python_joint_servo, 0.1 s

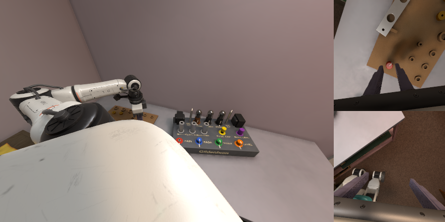R joints 110 63 -77 123 -65 110 -114, 330 -260 1092, 0 0 -100, 0 -100 0, 128. L joints 104 126 -110 120 -101 87 -18, 189 541 859, 0 0 -100, 24 97 0, 37. Torso joints 359. Base. Head 62 40. Camera 110 75 1337, 36 68 -64, 88 -47 0
right.servo_j([1.919, 1.094, -1.348, 2.144, -1.127, 1.915, -1.994])
right.gripper.move(0.128)
left.servo_j([1.822, 2.193, -1.915, 2.101, -1.763, 1.525, -0.308])
left.gripper.move(0.037)
torso.move(0.359)
base.move(0.000, 0.000, 0.000)
head.move(1.082, 0.697)

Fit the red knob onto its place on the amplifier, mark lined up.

left.servo_j([1.815, 2.187, -1.945, 2.098, -1.780, 1.491, -0.302])
